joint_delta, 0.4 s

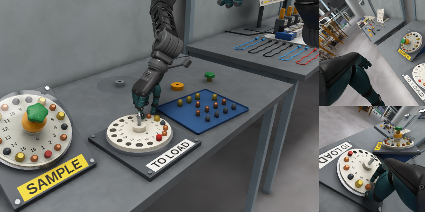R joints 15 41 -56 99 2 -54 64, 466 -193 57, 0 0 -100, 100 -1 0, 17, tips 16 25 124, 15 69 125, 7 44 69, -10 40 63. L joints 27 -7 -20 122 -11 -115 15, 499 94 436, 0 0 -100, -100 0 0, 96, tips 15 12 123, 21 -106 124, 4 -106 125, -13 -107 122. Torso joints 561. Base. Camera 1038 378 507, -65 -60 -47, -68 73 1

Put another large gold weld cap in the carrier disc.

R460575501609507501485501t499499500i500500500m500500503r500500503 L499500500501500500500500
